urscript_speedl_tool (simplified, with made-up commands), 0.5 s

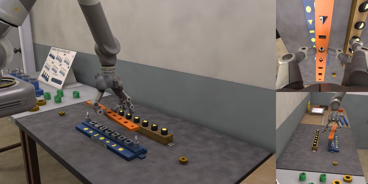R -124 405 1055, 0 100 -1, 81 1 58, 30, tips 0 -29 160, 30 94 176, 0 25 162, -30 94 176. Camera 1382, 0 29 96, 100 0 0

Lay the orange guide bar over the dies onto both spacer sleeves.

speedl(in_tool([-0.003, -0.007, 0.043, 0.00, 0.00, -0.19]), a=5)
rq_move(230)
set_thumb([0.000, 0.000, 0.000])
set_index([0.000, 0.000, 0.000])
set_middle([0.000, 0.000, 0.000])
set_ring([0.000, 0.000, 0.000])
